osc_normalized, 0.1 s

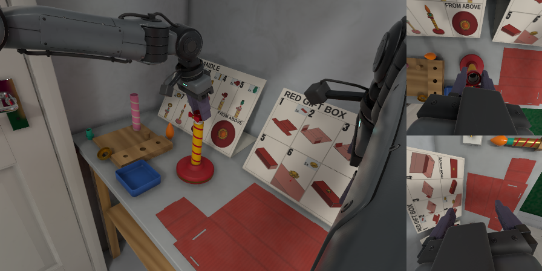R 426 -199 297, 33 4 -94, -89 -32 -33, 94. L 471 205 222, 33 -3 -94, -9 -100 0, 34. Base. Camera 33 -230 540, 61 58 -54, 72 -69 7

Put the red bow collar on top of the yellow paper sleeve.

[0.000, 0.000, 0.000, 0.000, 0.000, 0.000, -1.00, 0.000, 0.000, -0.024, 0.000, 0.000, 0.000, 0.50, 0.000, 0.000, 0.000]
